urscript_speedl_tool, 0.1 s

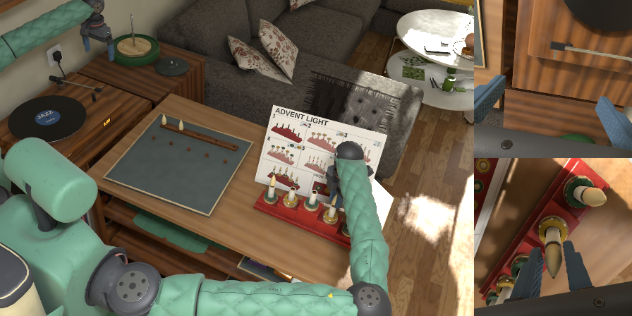R 402 1210 1096, 0 100 0, 38 0 -92, 26. L -481 1070 1708, 0 100 0, -87 0 49, 110. Camera 1361, 4 69 73, 100 -6 0

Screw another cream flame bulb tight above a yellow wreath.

speedl(in_tool([0.000, 0.001, 0.000, -0.01, -0.01, -1.99]), a=5) # right
rq_move(196) # right
speedl(in_tool([-0.001, -0.001, 0.000, 0.00, 0.00, 0.00]), a=5) # left
rq_move(0) # left
